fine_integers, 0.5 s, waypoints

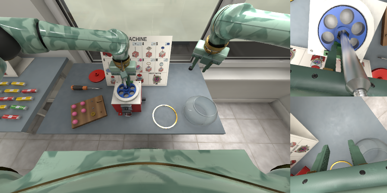R 514 -265 224, 19 -11 -98, -51 -86 0, 42. L 484 95 150, -6 0 -100, 1 100 0, 11. Base. Head 0 60. Camera 157 -1 559, 50 0 -86, -1 -100 0
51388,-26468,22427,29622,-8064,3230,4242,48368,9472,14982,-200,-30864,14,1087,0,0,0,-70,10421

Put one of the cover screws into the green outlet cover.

51394,-26476,22415,29622,-8064,3228,4242,48365,9561,15962,-190,-30860,-7,2187,22,-16,0,-70,10421
